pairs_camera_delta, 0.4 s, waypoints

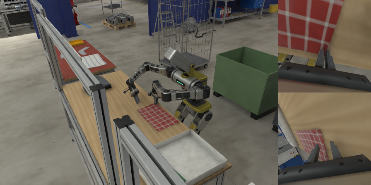R -11 90 2060, 37 92 -15, -31 27 91, 36. L 161 99 2090, 5 85 52, -48 -43 76, 7. Base. Camera 1977, -6 -86 -51

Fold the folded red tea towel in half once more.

R: position x=+2 y=+3 z=-2 rotation rx=+0.4 ry=+0.5 rz=-0.8 | L: position x=+1 y=-2 z=-4 rotation rx=-0.3 ry=+0.6 rz=-0.5 grip=-2 | base forward=+0 left=+0 turn_left=+0.0
